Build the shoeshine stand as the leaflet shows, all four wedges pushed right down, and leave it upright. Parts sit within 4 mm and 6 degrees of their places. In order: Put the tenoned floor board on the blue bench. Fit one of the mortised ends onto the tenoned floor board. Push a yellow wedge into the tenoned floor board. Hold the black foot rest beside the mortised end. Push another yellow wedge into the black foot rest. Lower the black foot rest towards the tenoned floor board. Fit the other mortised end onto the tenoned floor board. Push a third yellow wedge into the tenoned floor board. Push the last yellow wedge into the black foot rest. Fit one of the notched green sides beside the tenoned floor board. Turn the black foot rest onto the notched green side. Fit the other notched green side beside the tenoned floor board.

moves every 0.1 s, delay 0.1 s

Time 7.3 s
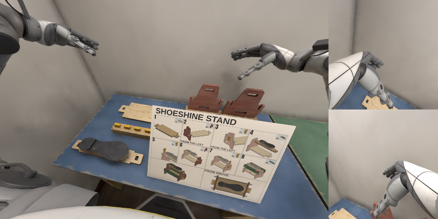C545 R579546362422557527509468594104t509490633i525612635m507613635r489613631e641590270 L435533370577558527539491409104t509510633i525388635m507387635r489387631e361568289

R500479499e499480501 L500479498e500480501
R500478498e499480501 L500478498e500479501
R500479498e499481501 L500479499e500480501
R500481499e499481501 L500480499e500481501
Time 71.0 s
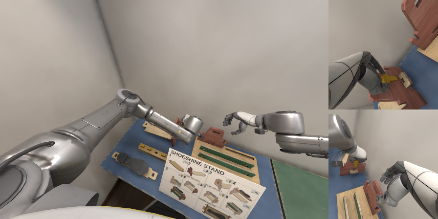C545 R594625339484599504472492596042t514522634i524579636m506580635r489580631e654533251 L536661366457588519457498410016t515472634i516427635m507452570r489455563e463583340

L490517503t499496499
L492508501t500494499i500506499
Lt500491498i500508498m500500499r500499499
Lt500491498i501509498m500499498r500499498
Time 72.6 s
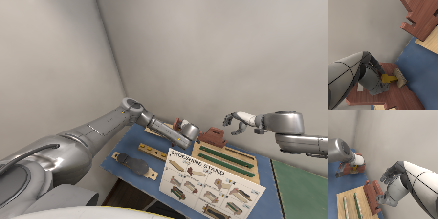C545 R594625339484599504472492596042t514522634i524579636m506580635r489580631e654534251 L532674368456587520459500409016t515471634i517428635m507451568r489453560e463591337

L499507499499500498500t500491498
L500508499499500498500t500491498
L500509499500500498500t500491498
L499509499500500498500t500490498
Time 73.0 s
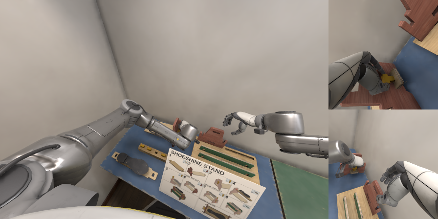C545 R594625339484599504472492596042t514522634i524579636m506580635r489580631e655534251 L533677368459589518459500409016t515471634i517428635m507451568r489453560e462594336

L499508499t500490498
L499506499t500491498e504502499
L499505499t500491498
L499504499500500499500t500491498
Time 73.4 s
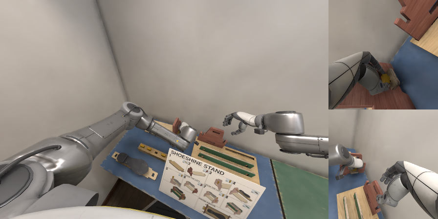C545 R594625339484599504472492596042t514522634i524579636m506580635r489580631e655533251 L533681368460590518459500409016t515471634i517427635m507451568r489453560e463595335

L500503499t500491498
L499502499t500491498
Lt500491498
Lt500491498
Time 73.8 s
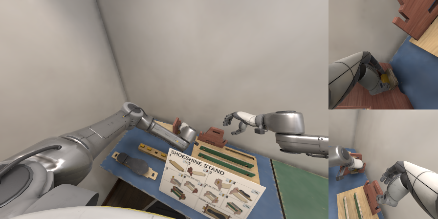C545 R594625339484599504472492596042t514522634i524579636m506580635r489580631e655533251 L533682368460590518459501409016t515471634i516428635m507451568r489453560e463595335

Lt500490498
Lt500491498
Lt500496499i500504499
L499500499t500501500i500499500
hold
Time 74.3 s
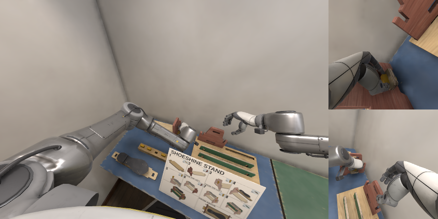C545 R594625339484599504472492596042t514522634i524579636m506580635r489580631e655533251 L533682368460590518459501409016t515472634i516427635m507451568r489453560e463595335

hold
Lt500501500i500499500
Lt500501500i500498500
L499499499t499505500i500495500m500500501r500501501
Lm500501506r500502505
Lr500501506
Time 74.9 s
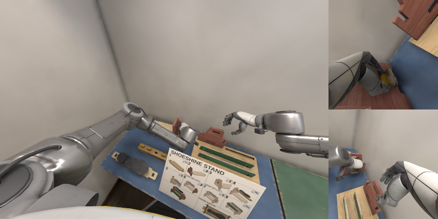C545 R594625339484599504472492596042t514522634i524579636m506580635r489580631e654533251 L533682368460590518459501409021t514475634i516424635m507451568r489453560e463595334

Lm499500506r500501506
L500497498i500499500m499500506r500500504
L502494498m500501505r500501503
L506488496m500501504r500501504
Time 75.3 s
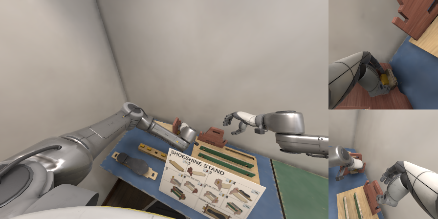C545 R594625339484599504472492596042t514522634i524579636m506580635r489580631e654533251 L534682368460590518459501409026t514478634i516421635m507452577r489455568e463595335

L511480494
L510472491497500498500e504484507
L504468488492499495500
L496469489487498493500
